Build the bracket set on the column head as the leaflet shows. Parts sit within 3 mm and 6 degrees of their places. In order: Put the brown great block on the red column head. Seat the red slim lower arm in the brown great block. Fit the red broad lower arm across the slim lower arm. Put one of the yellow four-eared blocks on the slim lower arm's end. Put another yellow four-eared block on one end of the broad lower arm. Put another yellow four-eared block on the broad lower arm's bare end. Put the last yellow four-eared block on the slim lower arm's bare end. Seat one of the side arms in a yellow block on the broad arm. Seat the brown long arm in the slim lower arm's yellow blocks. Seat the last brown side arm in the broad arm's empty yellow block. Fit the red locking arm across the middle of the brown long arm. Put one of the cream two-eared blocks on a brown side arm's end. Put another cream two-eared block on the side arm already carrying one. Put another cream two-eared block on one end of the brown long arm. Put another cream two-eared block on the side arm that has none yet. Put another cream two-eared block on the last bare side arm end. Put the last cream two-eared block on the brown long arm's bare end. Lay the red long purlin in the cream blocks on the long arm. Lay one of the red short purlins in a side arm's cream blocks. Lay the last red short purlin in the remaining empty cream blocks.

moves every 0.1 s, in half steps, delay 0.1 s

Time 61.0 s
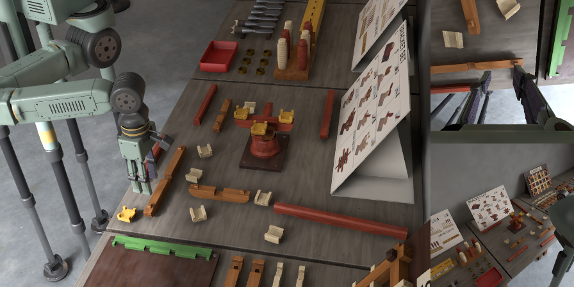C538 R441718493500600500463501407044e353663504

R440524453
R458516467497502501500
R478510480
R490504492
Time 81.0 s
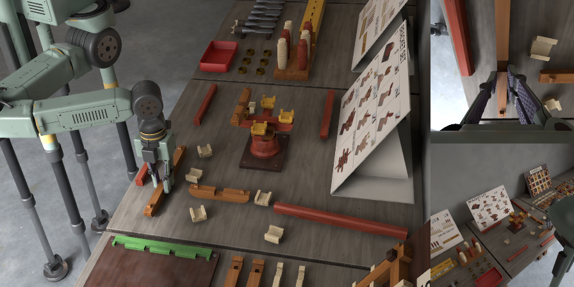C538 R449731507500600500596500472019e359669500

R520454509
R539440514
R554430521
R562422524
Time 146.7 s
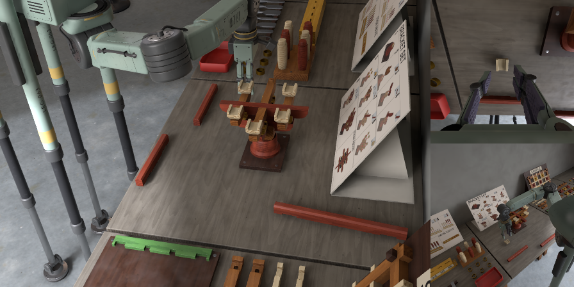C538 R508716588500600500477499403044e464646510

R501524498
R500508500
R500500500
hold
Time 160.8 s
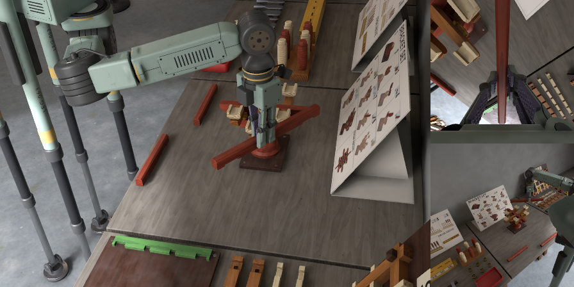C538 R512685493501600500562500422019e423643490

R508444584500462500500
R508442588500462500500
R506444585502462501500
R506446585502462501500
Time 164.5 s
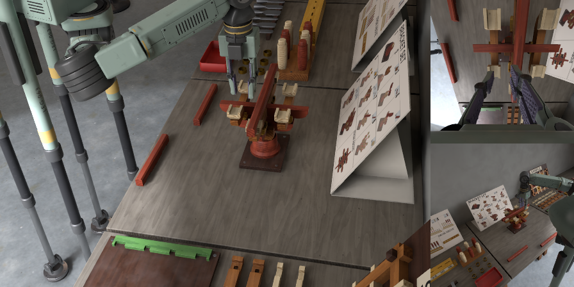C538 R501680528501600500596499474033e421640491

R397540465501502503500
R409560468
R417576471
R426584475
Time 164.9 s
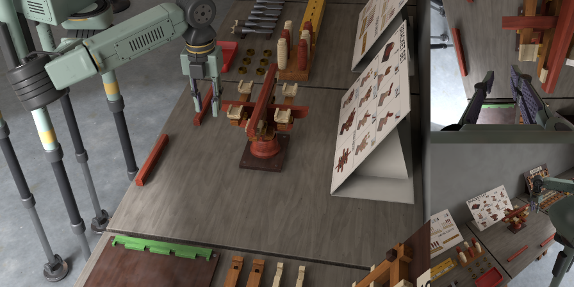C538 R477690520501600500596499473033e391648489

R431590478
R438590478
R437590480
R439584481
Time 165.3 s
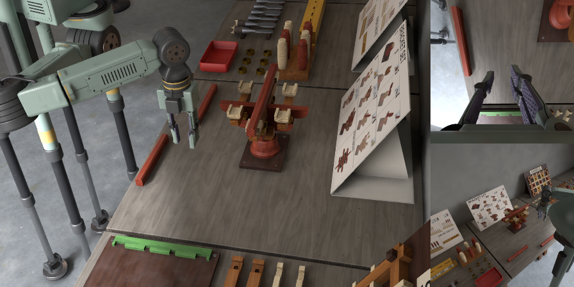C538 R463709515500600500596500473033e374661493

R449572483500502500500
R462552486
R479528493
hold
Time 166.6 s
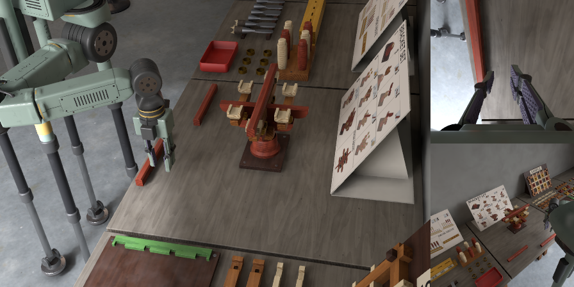C538 R446723524500600500596500472033e355668513

B468518500
B483510500
hold
hold
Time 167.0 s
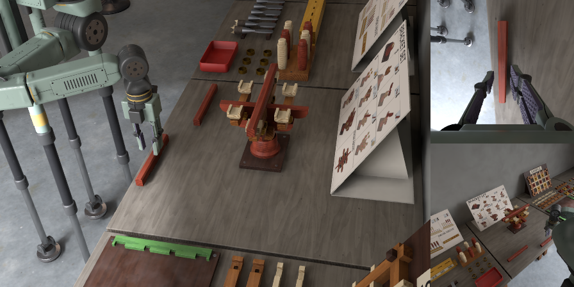C538 R439723537501600500596499472033e350668522

hold
hold
hold
hold
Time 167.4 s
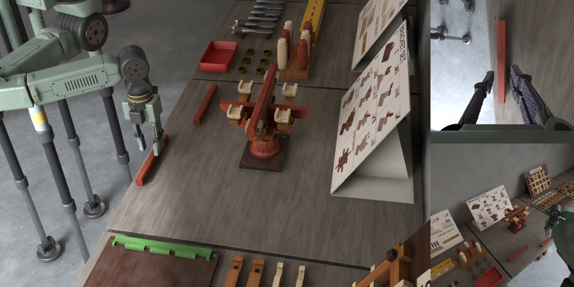C538 R440723536500600500596500472033e351668522

R500512500
R500524500
R500534500
R498534499
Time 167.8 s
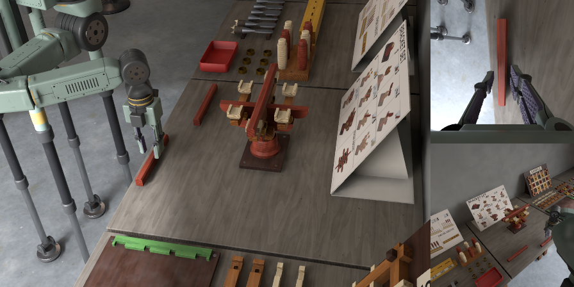C538 R440727536500600500596500472033e351669522

R500528500
R500520500
R500510500
hold
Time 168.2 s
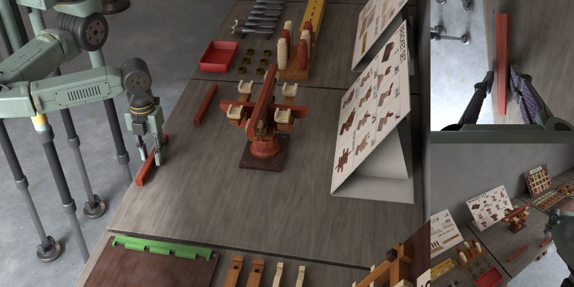C538 R440732536500600500596500472033e350672522

hold
R500500500500500500467
hold
hold
hold
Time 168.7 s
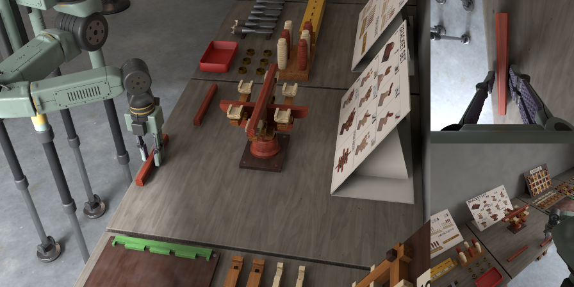C538 R440732536500600500596500472022e350672522

hold
hold
hold
hold
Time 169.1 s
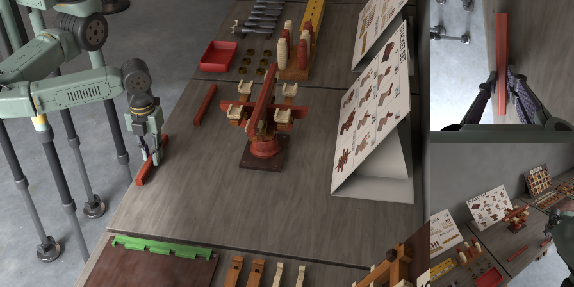C538 R440732536500600500596500472019e350672522

hold
hold
R502486501
R506472500
R521452502
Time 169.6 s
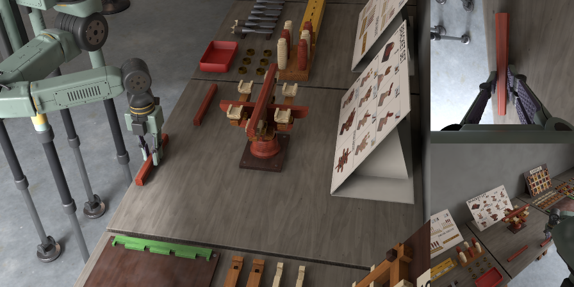C538 R440730536500600500596500472019e351671522

R538434503
R550422504
R559414505
R560412506
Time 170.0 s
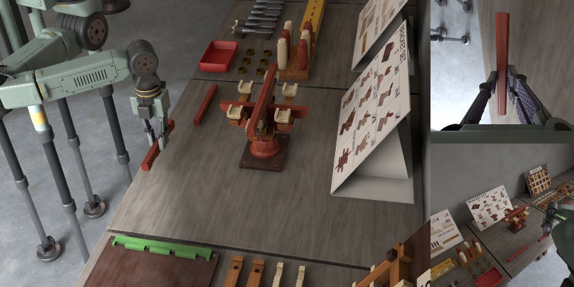C538 R448716537500600500596500472019e362662516

R563410505
R565412506
R567416506500498500500e570420499
R575426508e574418505
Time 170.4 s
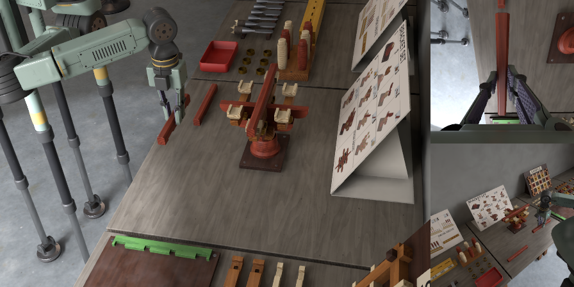C538 R462697538500600501596500472019e378648514

R586434508
R596456508
R603474509
R600488510
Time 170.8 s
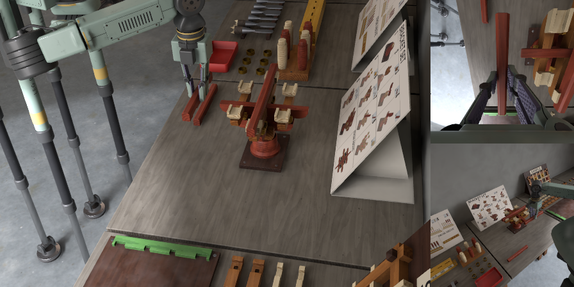C538 R481685540499600501596501473019e398639515

R592498508
R572504504
R553508503
R530512502
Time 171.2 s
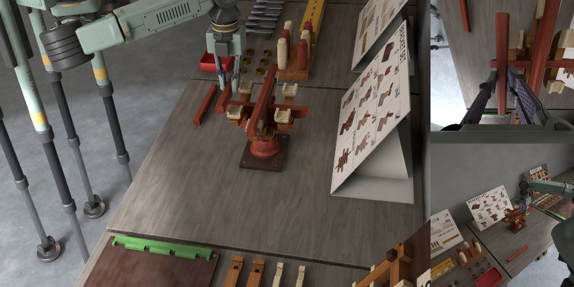C538 R497684542499600501596501473019e412638517

R514516502
R504510500
hold
hold
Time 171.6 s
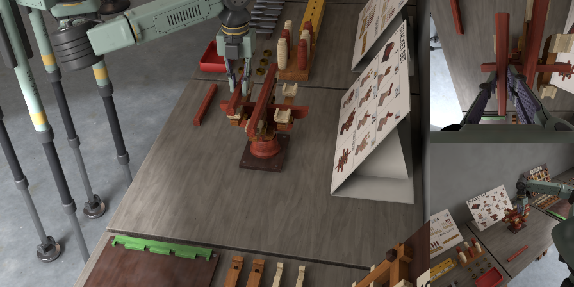C538 R501686542500600500596500473019e415639517

hold
R500504500500498500500
R502510501
R502512501
R500514500501500498500
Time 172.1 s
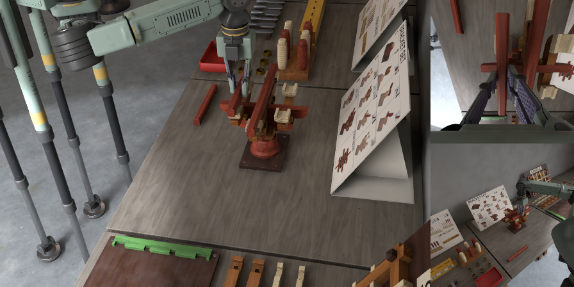C538 R502688542500600500596500473019e416640517

R500514500
R501514498
R500510500
hold
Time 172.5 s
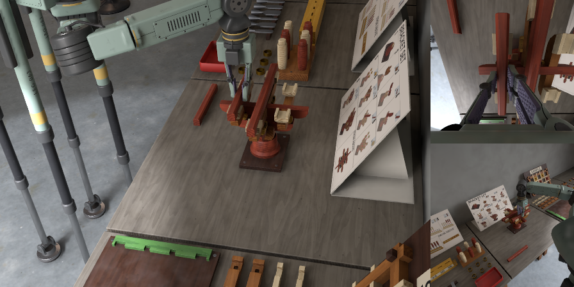C538 R502690542501600501596499473019e415641517

hold
hold
hold
R500502500502500501510
hold
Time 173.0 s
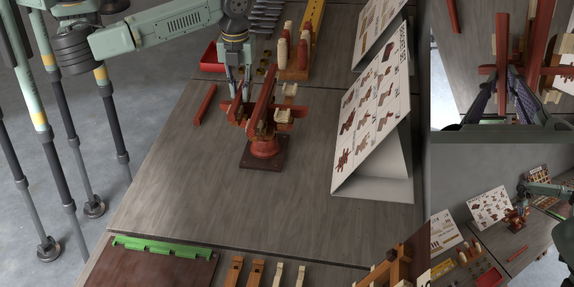C538 R502691542501600501596499473020e415641517

hold
hold
hold
hold
R500490500
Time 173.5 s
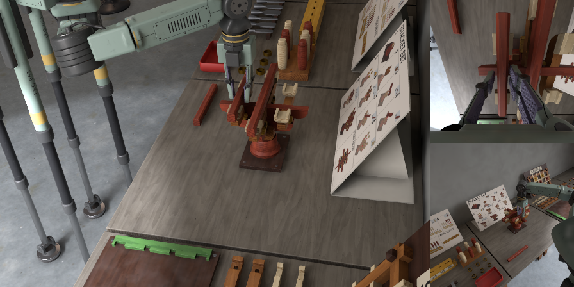C538 R502691542501600501596500473030e415641516

R499474502
R493464517
R481464540
R470474566499500502503
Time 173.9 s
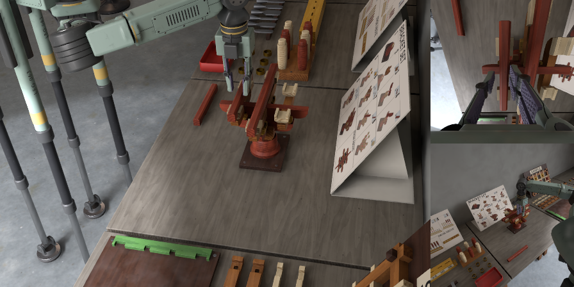C538 R500686544501600501596499473029e415639517

R459486587
R454504598500500500500
R456522594
R459540591
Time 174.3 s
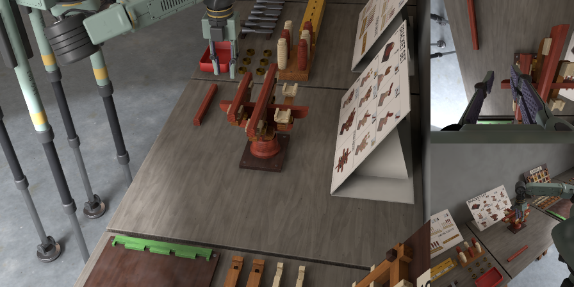C538 R492684562501600500596499473033e413635518

R463554582
R466568575
R467580568
R469586563
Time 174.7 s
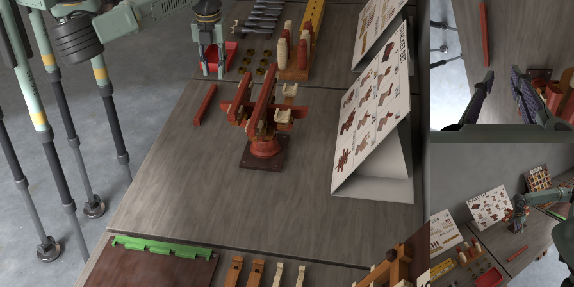C538 R483699581501600500596499473032e417637519

R473584560500500500500
R473582558
R475578555
R479566545502502501500
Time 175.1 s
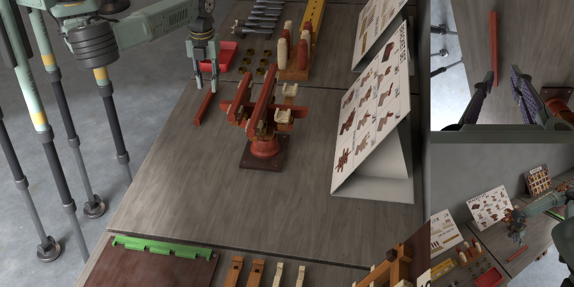C538 R477716593501600500596499473032e426641520

R484546532
R490526520
hold
R499502502
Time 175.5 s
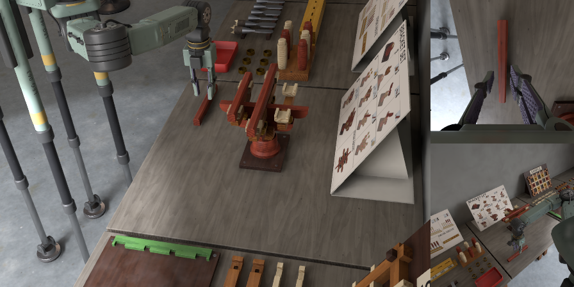C538 R475723598500600500596500472032e431643521

hold
hold
R501512498
R501524498
R501532498
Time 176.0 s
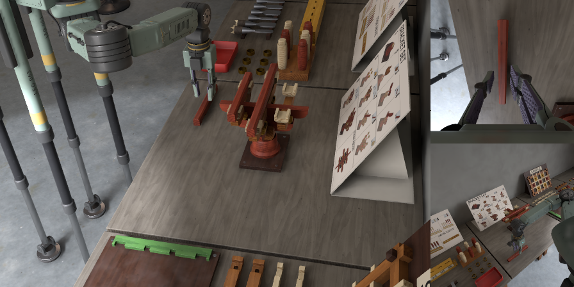C538 R475725598500600500596500472033e431644521

R502532501
R500526500
R500518500
R500510500
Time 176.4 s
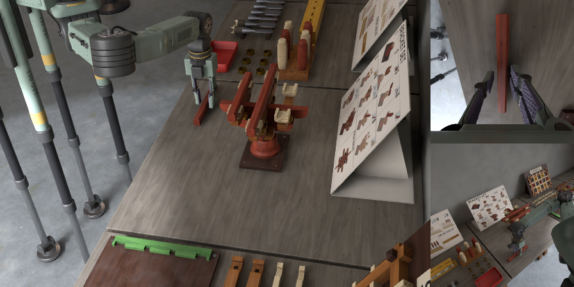C538 R475731598500600500596500472033e433647521

hold
hold
R500498500500498500467
hold
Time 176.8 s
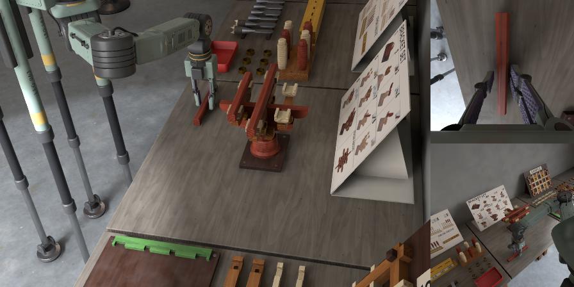C538 R475732598500600501596500473031e433648521

R500500500
hold
hold
hold
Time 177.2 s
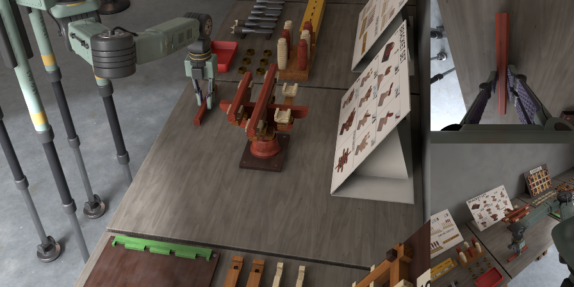C538 R475732598500600500596500473020e433648521

hold
hold
R500480500
R502454496
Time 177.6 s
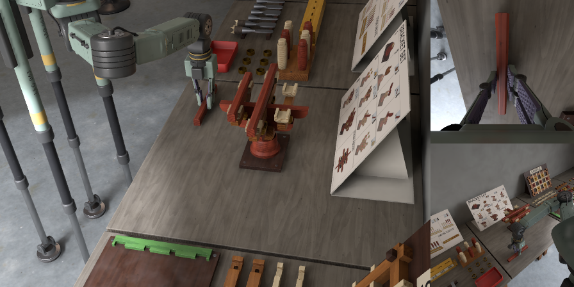C538 R475730598500600501596500473019e432647521

R513426486
R522410474
R534406460
R543412449
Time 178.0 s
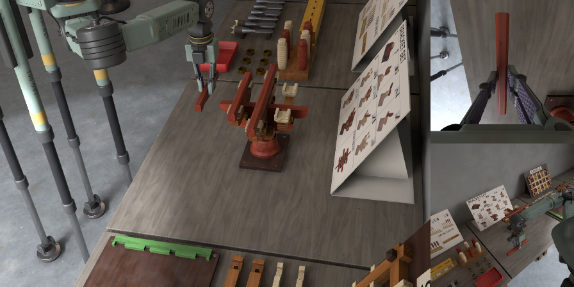C538 R479713593501600501596500473019e426639520

R551416441
R554420438
R555420436
R552422437
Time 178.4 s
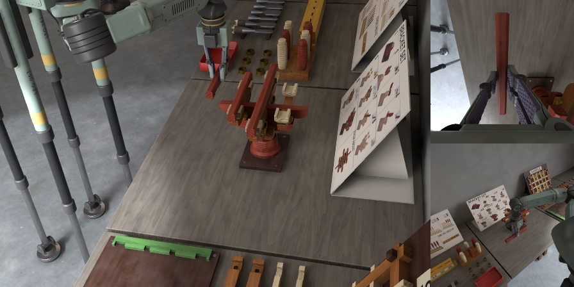C538 R490696580500600501596500473019e422635521

R555428436
R558434433
R561446426
R566458421
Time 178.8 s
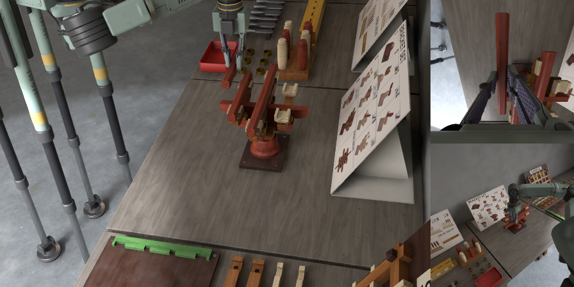C538 R503681566500600501596500473019e424633523

R569476418
R572488415
R572498415
R570504417
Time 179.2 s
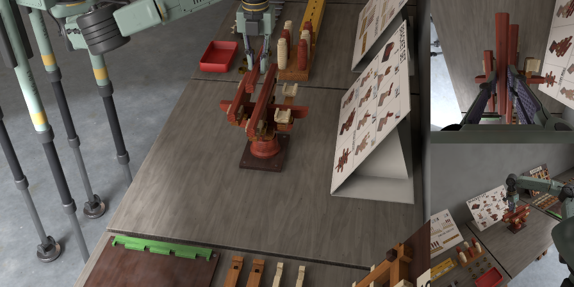C538 R518677548499600501596501473019e432634525

R559510432496498498500
R546516448
R533524462
R522530474
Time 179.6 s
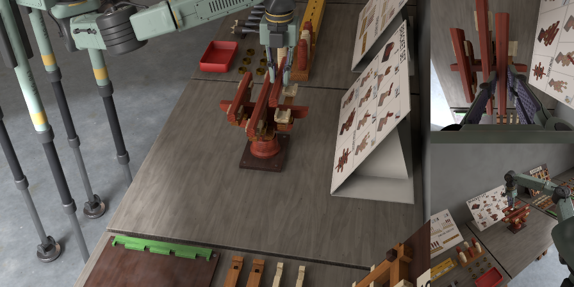C538 R528680536500600501597501474019e440638528

R511534485
R504532495
R502520501
hold
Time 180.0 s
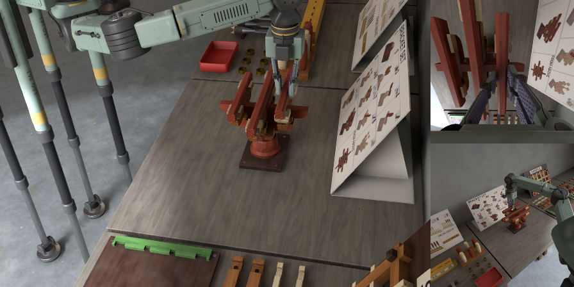C538 R529686535500600500597500474019e441641527

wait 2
R501502498
R503506499501502498500
R503512499
R500514500
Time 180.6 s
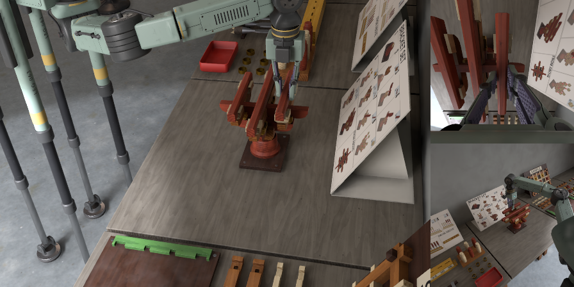C538 R530687534501600500596499473019e440641527

R500514500
R500514500
hold
R498504499
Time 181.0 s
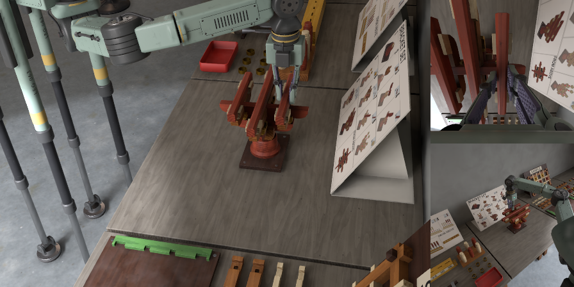C538 R530690534501600500596499473019e440642527

hold
R500502500
R500502500502500501510
hold
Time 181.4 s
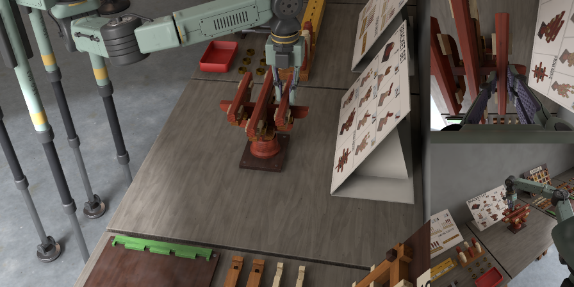C538 R530690534501600500596499473019e440643526

hold
hold
R500496500
R500482500
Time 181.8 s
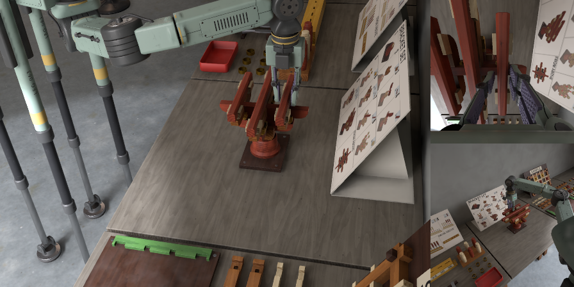C538 R530690534501600501596500473030e440643526

R500462500
R495438502
R485424509498500499540
R464436519500500500540
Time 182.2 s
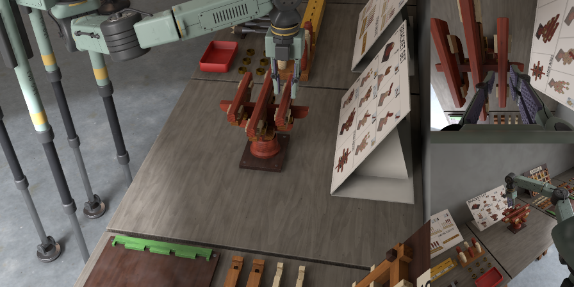C538 R529681535501600501596499473030e440637528

R440454529499500502540
R421472538499500502539
R412482543
R407486546502500501500
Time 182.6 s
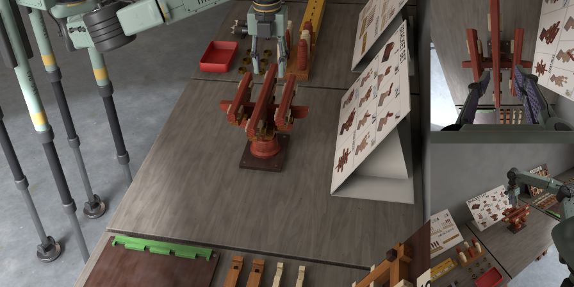C538 R518672540501600500596499473052e431633525

R407486546
R409486546
R409488546
R412488543
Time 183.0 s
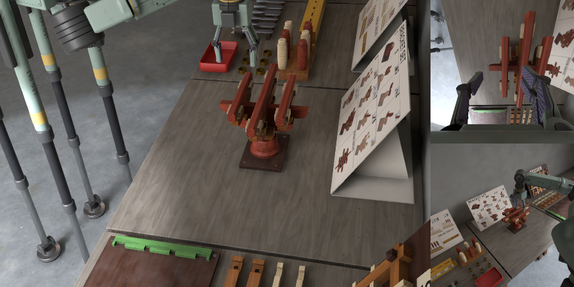C538 R498669550502600500596498473075e415630521

R423490539
R441492532
R461494520
R481498509
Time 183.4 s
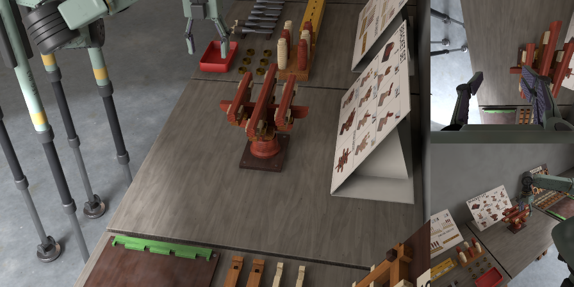C538 R481667558501600500596499473075e401628520

hold
hold
R500500500
hold
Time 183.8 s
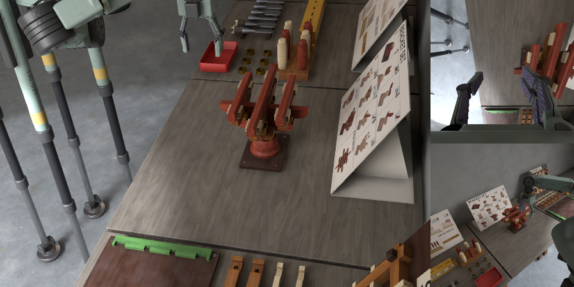C538 R480667559501600500596499473075e401628520

hold
hold
hold
hold
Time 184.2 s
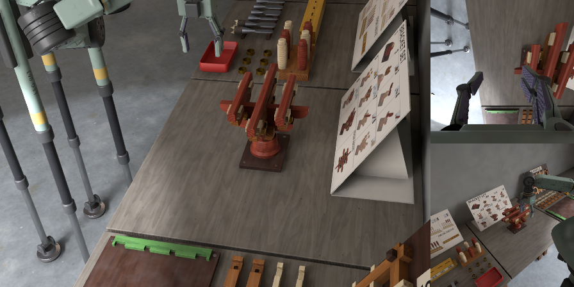C538 R480666559501600501596500473075e401628520

hold
hold
hold
hold
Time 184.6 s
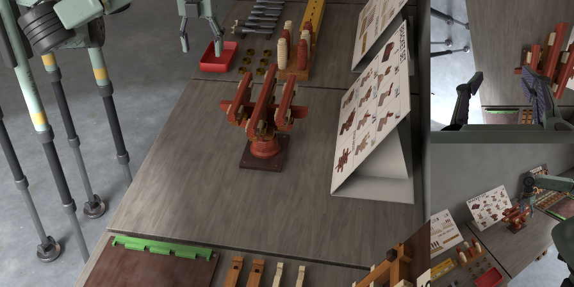C538 R480666559501600501596500473075e401628520

done
